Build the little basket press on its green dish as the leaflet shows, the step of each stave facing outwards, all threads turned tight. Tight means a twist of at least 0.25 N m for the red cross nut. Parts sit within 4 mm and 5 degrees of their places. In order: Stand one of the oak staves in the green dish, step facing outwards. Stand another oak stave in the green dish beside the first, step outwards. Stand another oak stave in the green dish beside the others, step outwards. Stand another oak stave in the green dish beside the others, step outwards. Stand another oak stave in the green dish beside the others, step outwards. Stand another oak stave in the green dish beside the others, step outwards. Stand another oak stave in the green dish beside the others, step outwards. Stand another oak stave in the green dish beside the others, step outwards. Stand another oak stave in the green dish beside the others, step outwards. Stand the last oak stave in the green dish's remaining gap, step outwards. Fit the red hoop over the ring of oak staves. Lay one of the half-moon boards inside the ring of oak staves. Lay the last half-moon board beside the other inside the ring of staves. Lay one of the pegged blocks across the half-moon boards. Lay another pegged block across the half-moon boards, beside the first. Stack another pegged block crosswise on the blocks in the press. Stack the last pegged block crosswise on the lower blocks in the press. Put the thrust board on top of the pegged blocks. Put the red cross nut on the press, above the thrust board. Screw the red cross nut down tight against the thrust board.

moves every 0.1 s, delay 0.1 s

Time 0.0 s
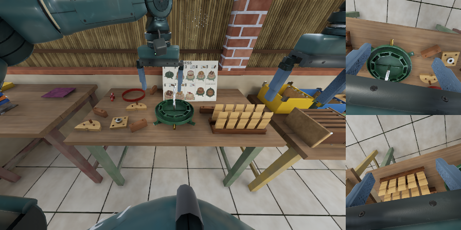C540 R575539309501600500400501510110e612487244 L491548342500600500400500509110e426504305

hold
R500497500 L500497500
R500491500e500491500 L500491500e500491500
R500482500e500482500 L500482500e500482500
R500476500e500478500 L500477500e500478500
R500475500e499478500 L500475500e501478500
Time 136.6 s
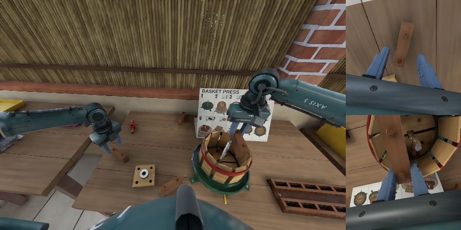C540 R564588325501600500401501510025e619545276 L429623333500600500549500587050e380544282

hold
R501503499
R501507499
R500513499
R500519500
R500525500
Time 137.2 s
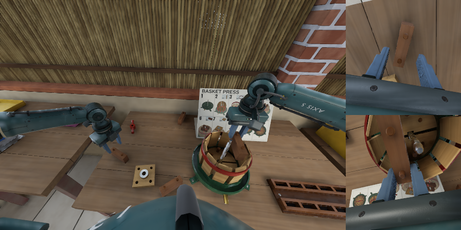C540 R564594324501600500401501510025e620547276 L429623333500600500549500587050e380544282

R500529500
R500531499
R500531499
R500526500
R500521500
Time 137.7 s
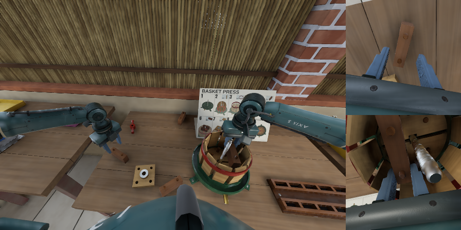C540 R564610324501600500401501511025e620553275 L429623333500600500549500587050e380544282

R500515500
R500509500
R499503500
hold
hold
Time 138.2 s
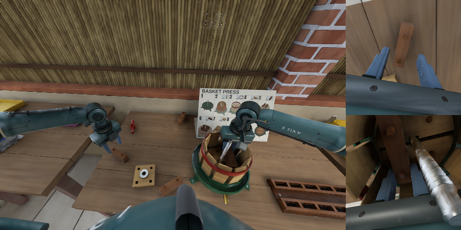C540 R564615324501600500401501510025e619555275 L429623333500600500549500587050e380544282

hold
R500501500
R500502501
R500504501
R500505500
R500505500
R500505500
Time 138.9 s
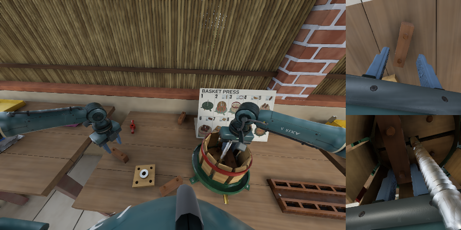C540 R564616325501600500401501510025e619556275 L429623333500600500549500587050e380544282

R500505500
R500504500
R500503500
hold
hold
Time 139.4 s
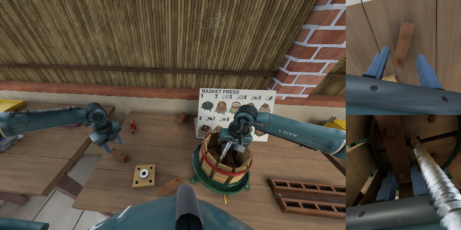C540 R564619325501600500401501510025e619557275 L429623333500600500549500587050e380544282

R500500500500500500510
hold
hold
hold
hold
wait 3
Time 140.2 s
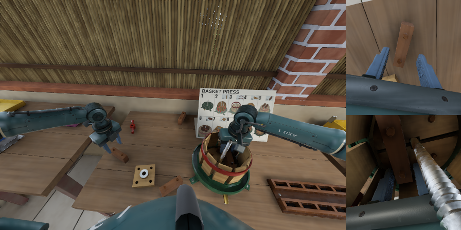C540 R564619325501600500401501510035e619557275 L429623333500600500549500587050e380544282

L500501499
R500495500 L502504498
R500488500 L505508496500499500500
R500476500 L511514493
R501466500 L516521491
R502457499 L517524491
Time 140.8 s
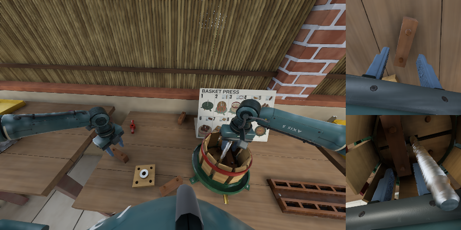C540 R564609325501600500401501511035e619553275 L434629330500600500548500588050e381546284

R504454497500501500500 L514523492
R511458491500504500500 L509516495
R521466484499508500500 L505509497501500500460
R533479474499512500500 L502504499501500500460
R542489467500515500500 L500502499500500500460
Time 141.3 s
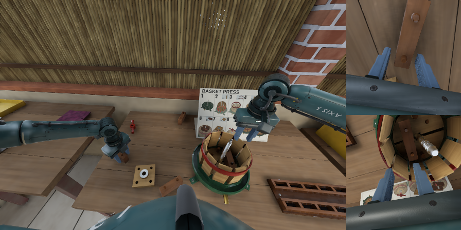C540 R574589317501600500402501522035e626545266 L438637328500600501548499588036e384550287

R542496467500515500500 L500500500500500500465
R537499471500513500500
R526500479500510500500
R516500487500506500500
R507500495
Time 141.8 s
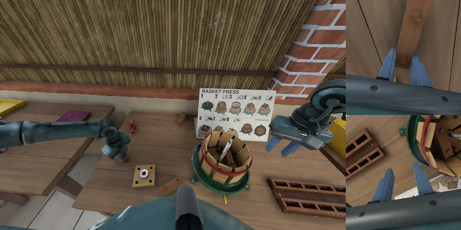C540 R590588303500600500409500542035e635543244 L438637328500600501548499588025e384550287

R502500499 L500499500
L500494500
L501487500
L509476500500502501500
L519466501500504501500
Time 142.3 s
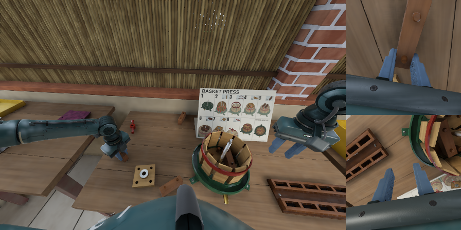C540 R591588303500600500409500543035e635543243 L440631328500600501549500587025e384548287

L534457502500507500500
L547451502499510500500e523482527
L556449502499512500500e533480533
L561450503500513500500e540479534
Re500498500 L563450503500514500500e546478533
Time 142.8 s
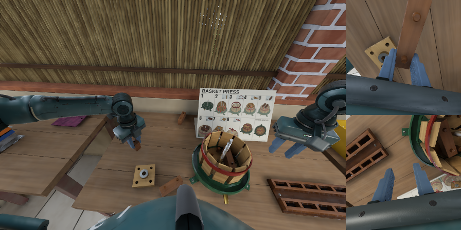C540 R591587303500600500409500542035e635543243 L466604329500600500565500576025e398538301

L564449503500514500500e552477530
L564450503500513500500e555475525
L564453503500513500500e557476519
L564460503500514499500e560480514
L563470502501513499500e560485509
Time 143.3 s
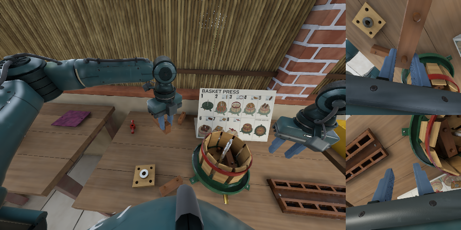C540 R591588303500600500409500542035e635543243 L501579331499600500582501557025e429526314

L557482502501512500500e555490504
L548492502500510500500
L533497502500507499500
L520500502501504499500
L509501501
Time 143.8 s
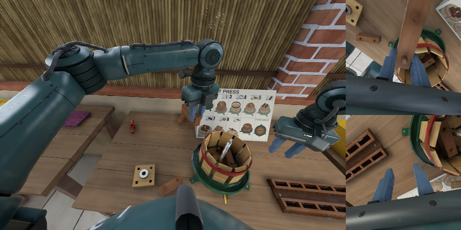C540 R591587303500600500409500542035e635543243 L524573331500600500590500543025e451523314

hold
L499500500500500500500
L499500501
hold
B500500499
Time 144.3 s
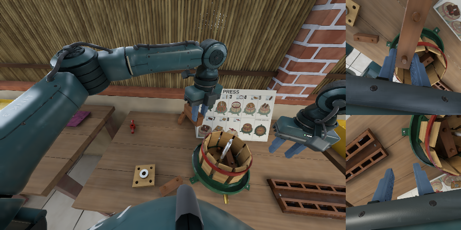C540 R591587303500600500409500542035e635543243 L525573332500600500591500542025e452524314

B499503492
B498509480
B498515465
B497520452
B496524441
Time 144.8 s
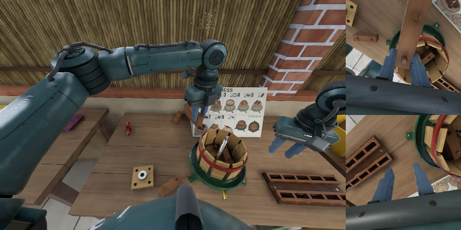C540 R591587303500600500409500543035e635543243 L525573332500600500591500542025e452524314

B496527434
B496529430
B495529428
B496528430
B496526436
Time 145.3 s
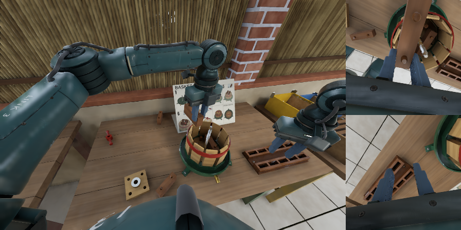C540 R591587303500600500409500542035e635543243 L525573332500600500591500542025e452524315

B496523444
B497518455
B498513468
B499507483
hold
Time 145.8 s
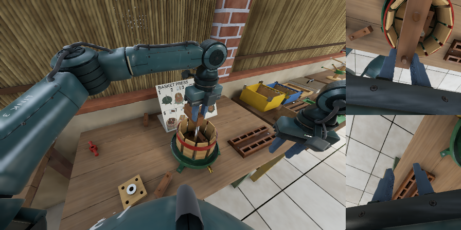C540 R591587303500600500409500542035e635543243 L525573332500600500591500542025e452524314

L500500500
hold
hold
hold
L500506500500501500500
L501514499
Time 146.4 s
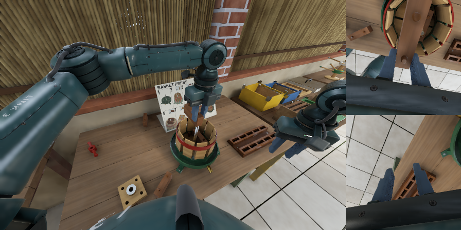C540 R591587303500600500409500542035e635543243 L525574332500600500591500542025e452524315

L501524499
L500530500
L500526500
L500517500
L500508500
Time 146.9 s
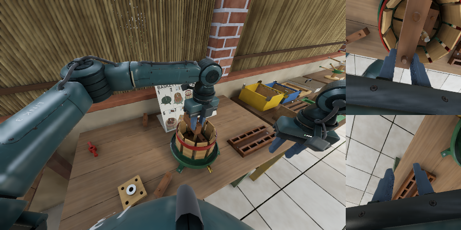C540 R591587303500600500409500542035e635543243 L525586331500600500591500542025e452531316

hold
hold
hold
L501502500500500499500
L501506500499500499500
L501512500
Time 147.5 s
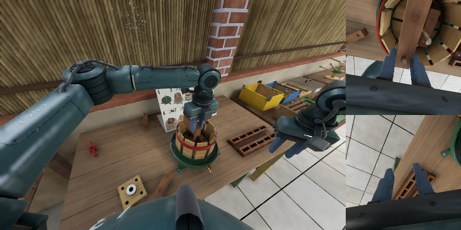C540 R591587303500600500409500542035e635543243 L525589331501600500591499542025e451533316

L501519500e499506500
L500526500
L500530500
L500532500
L500531500
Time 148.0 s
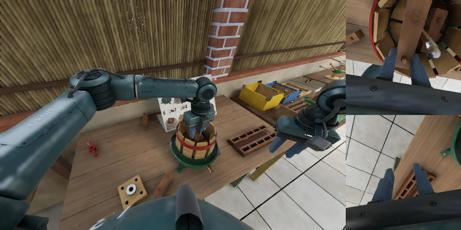C540 R591587303500600500409500542035e635543243 L525601331501600499591500542025e452539316

L500528500
L500523500
L500516500
L500509500
L500504500
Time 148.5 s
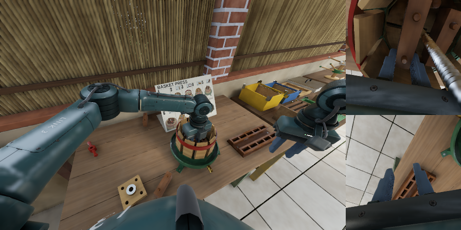C540 R591587303500600500409500542035e635543243 L525614331500600499591500542025e453545316

Le500497500
hold
hold
hold
L500501500501500500500
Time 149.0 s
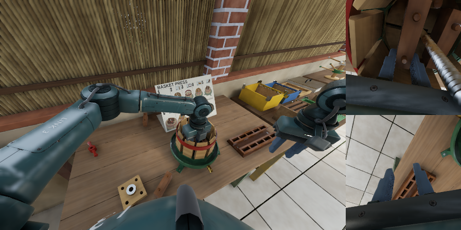C540 R591587303500600500409500542035e635543243 L525615331501600499591500542025e453545316

L500503500
L500504500
L500504501
L500504500
L500504500
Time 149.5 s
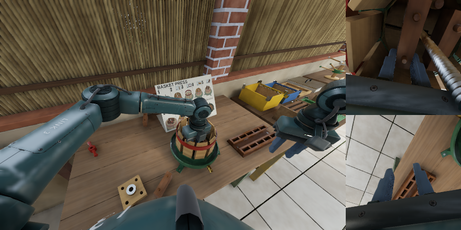C540 R591587303500600500409500542035e635543243 L525617331501600500591499542025e453546316

L500504500
L500504500
hold
L500501500
hold
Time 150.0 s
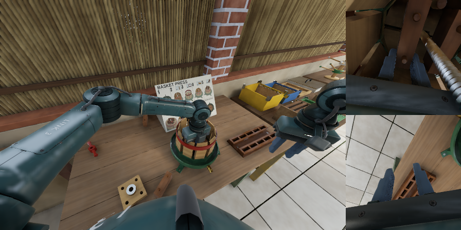C540 R591587303500600500409500542035e635543243 L525619331501600500591499542025e453547316

hold
L500500500500500500510
hold
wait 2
L500499500
L500493500
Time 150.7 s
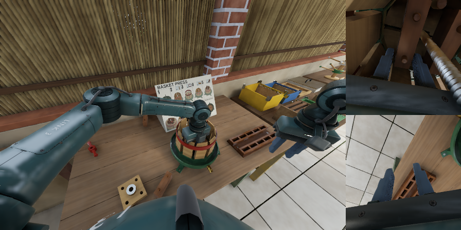C540 R591587303500600500409500542035e635543243 L525618331501600500591499542035e453547316

R499500500500500500515 L500486500
R493500499 L500473500
R484500499 L500461500
R470503498500501500500 L498453500e495472500
R456507496 L495451500
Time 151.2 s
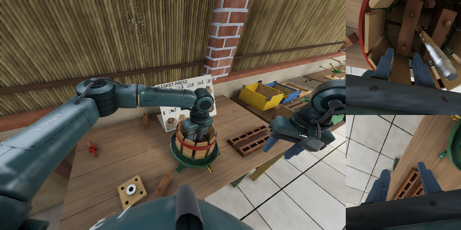C540 R583588303500600500410500543050e633543248 L525602332501600501591499542035e451538316

R445513495500502501500 L484459498
R439518494 L469470496
R435522494499502501500e473512552 L453483494
R434524494 L441492493
R435525494500502500500 L434498492e436496487
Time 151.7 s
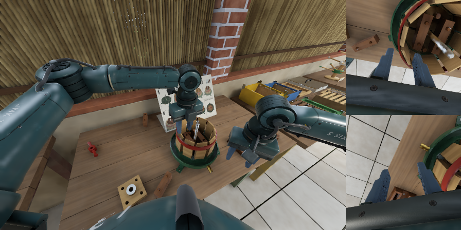C540 R551599300500600500411501545050e620550275 L505587329501600501591499542035e431531315

R436525494500502501500 L432500491
R436525494500502501500 L432501491
R435525494 L432501491
R435525494500501501500 L431501491e442504462
R437524494500502501500 L431501491e446505456
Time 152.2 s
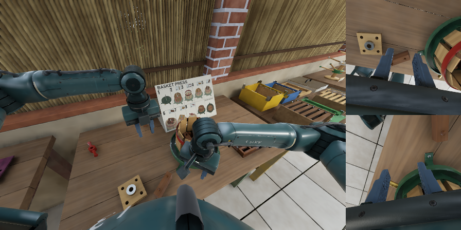C540 R515613297501600500412501548050e590562296 L468587324501600501591499542035e396532299

R443522495 L432501492e452507452
R450519496500501501500 L432500492e457509448
R465513497 L438500492e466508450
R479508499500501501500 L446500493
R492504500 L462500495
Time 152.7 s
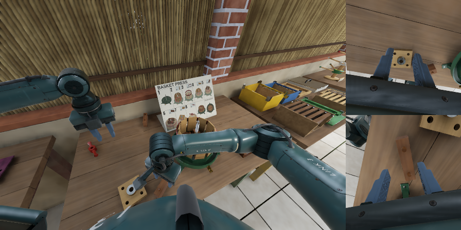C540 R492622295500600500414500550050e567568301 L433587319501600500591499542035e374536272

L477500498
L490501499
L497500500500500501500
R500500500 L500500500
hold
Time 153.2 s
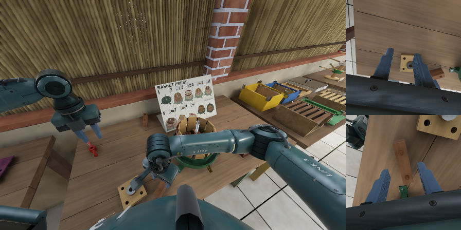C540 R492622295500600500414500550050e566568301 L426587319500600500591500542035e372537267

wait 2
R502503504500500499500
R505508509
R508515514500501499500
R510521516
R509524516
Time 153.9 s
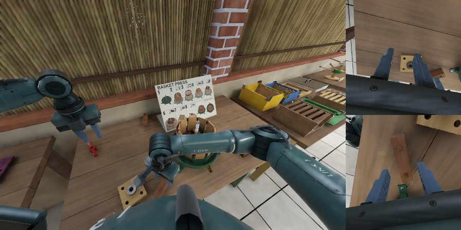C540 R494627300501600500414501551050e569570300 L427587319500600500591500542035e372537267

R508524514
R505517509
R503510504501500500460
R501505501501500500460
R500502500500500500460
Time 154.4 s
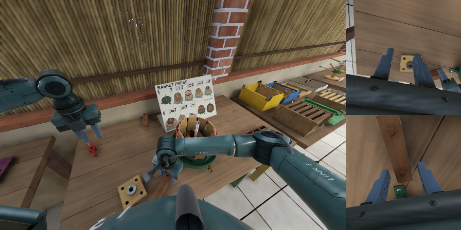C540 R497636305501600500414501551043e571572298 L427587319500600500591500542035e372537267

R500500500500500500462
hold
hold
R500498501 L500500501500500500515
R500493501 L502500508501501501500
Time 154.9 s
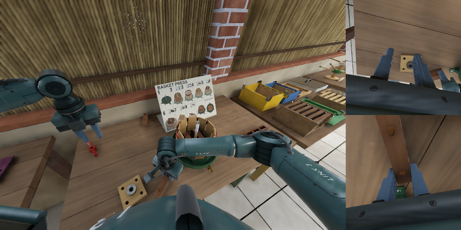C540 R497636305501600500414501551025e570572299 L427587319500600500591500542035e372537267

R500486500 L506501518502502501500
R500474502 L511504534505504502500
R498462506499501500500 L516510549507505503500
R494454520499503500500 L520519560509506503500e525497541
R489449535500506500500 L522528566511507504500
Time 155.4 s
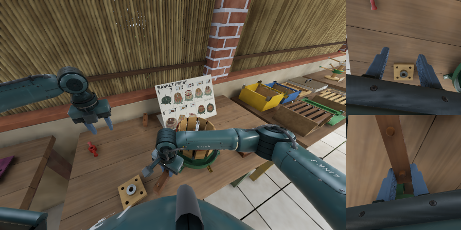C540 R497622307501600500415501552025e570564302 L432591336497600508593500536050e381536283

R488447551500510500500 L523533569512507504500
R491448562500512500500 L523537568511507503500
R499452562500514500500 L523539569511508502500
R509458556501515500500 L523538569512508502500e545519534
R522470547501515500500 L522535563512507502500e546519529
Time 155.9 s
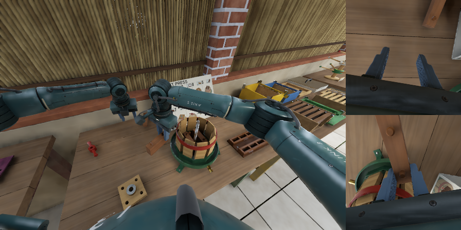C540 R493594337501600499428501569025e560547306 L445610374493596528598500522050e403544304

R534482539501514500500 L519530555510506502500
R547493530501515499500 L514522540508504501500
R555499520500515499500 L509513525505502500500
R561500511500513500500 L503505512503501500500
R560500504501511500500
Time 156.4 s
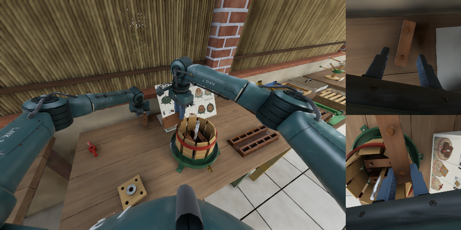C540 R517587353501600500450501587025e575544304 L452622396494591541599500514050e419552312

R547500500500508500500
R530500498500505500500 L500500500
R514500498500503499500
hold
hold
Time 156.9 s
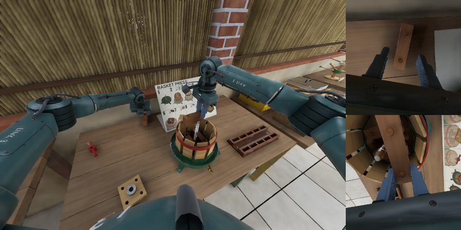C540 R535587353501600501460500592025e586545301 L452622396494591542599500514050e418552312

hold
R501501499
R502503498500499499500
R502508499
R501513499
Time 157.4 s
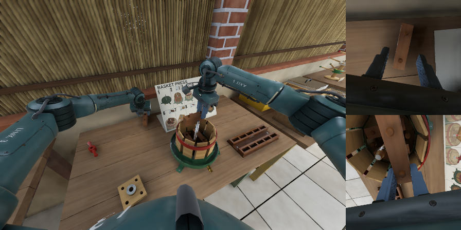C540 R535588353502600501459500591025e587545301 L452622396494591542599500514050e418552312

R500520499
R500524500
R500524500
R500520500
R499514500
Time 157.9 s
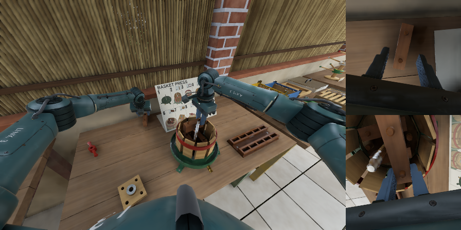C540 R535599352502600500459501591025e587551300 L452622396494591542599500514050e419552312

R500508500
R500504500
hold
hold
hold
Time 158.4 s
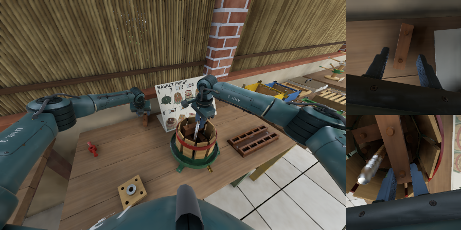C540 R535603353502600501459500591025e587552300 L452622396494591542599500514050e419552312

R500500500499500501500
R500500500499501502500
R500501500499501502500
R500502500
R500503500
R500504500
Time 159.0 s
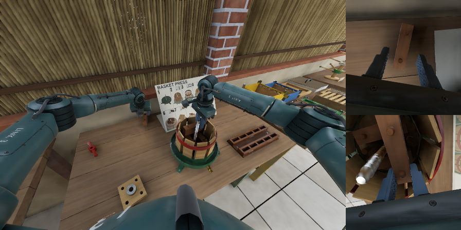C540 R535604353500600499460501592025e587553299 L452622396494591542599500514050e419552312

R500505500
R500505500
R500504500
R500504500
R500504500
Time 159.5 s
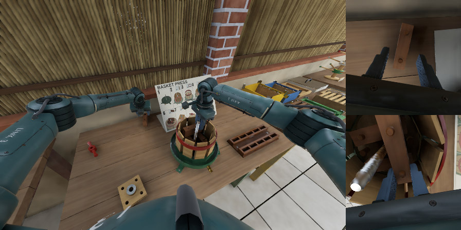C540 R535606353500600499460501592025e587554299 L452622396494591542599500514050e419552312

hold
hold
R500501500500500500510
hold
hold
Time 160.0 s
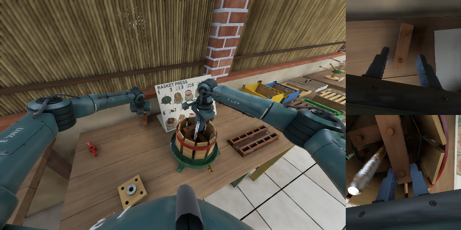C540 R535607353500600499460501592034e587554299 L452622396494591542599500514050e419552312

hold
R500497500 L500501499
R500492500 L500505498500501500500
R500483500 L500511497
R501472499 L500518498
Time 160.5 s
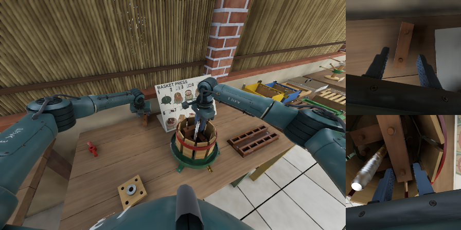C540 R535603353500600499460501592035e588553299 L452625396494591542599500513050e418553311

R507466494 L500523500
R515466487 L500524500
R526473478 L500519500
R536483469e539498478 L501512500
R542492463e544504470 L501506500500500500460
